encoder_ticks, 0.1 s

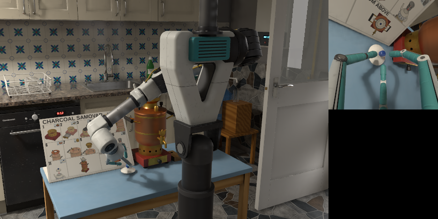R joints 69 -9 -120 66 -138 95 18, 541 4 71, 55 -55 -63, -39 -84 39, 33, tips 0 -23 200, 20 12 199, -20 12 199. Torso joints 480. Base. Camera -770 621 698, 82 -52 -25, -54 -84 1
2837,1947,684,2799,477,3124,2254,33,0,-23,200,20,12,199,-20,12,199,480,0,0,2048

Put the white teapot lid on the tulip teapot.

2835,1949,682,2793,475,3119,2252,34,0,-24,200,20,12,200,-20,12,199,480,0,0,2048
